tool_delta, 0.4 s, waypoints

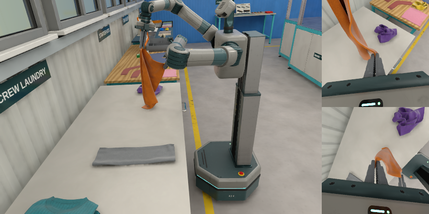R -158 344 1630, -24 97 -6, 90 24 36, 6. L 3 489 1590, -39 76 51, 71 -10 70, 3. Base. Camera 1632, -3 46 89, 100 6 0

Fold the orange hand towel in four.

R502471513503501541501 L523507467516485480497 B500500500
